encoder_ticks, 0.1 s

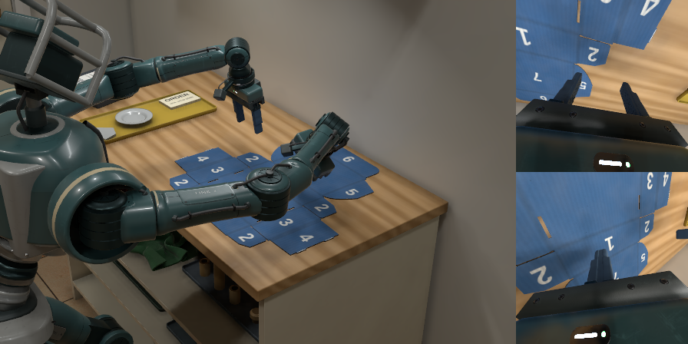R joints 86 18 -82 47 114 -77 25, 621 -61 51, -1 57 -82, -1 82 57, 0. L joints 90 19 -75 55 74 -95 34, 639 166 98, 18 2 -98, -1 100 2, 71. Torso joints 257. Base. Camera -378 -1295 964, 51 71 -50, 81 -58 0
3026,2252,1112,2583,3344,1175,2329,0,3077,2265,1194,2671,2895,971,2434,71,257,0,0,2048

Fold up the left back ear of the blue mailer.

3027,2252,1113,2581,3344,1174,2329,0,3062,2256,1228,2659,2964,895,2442,71,257,0,0,2048
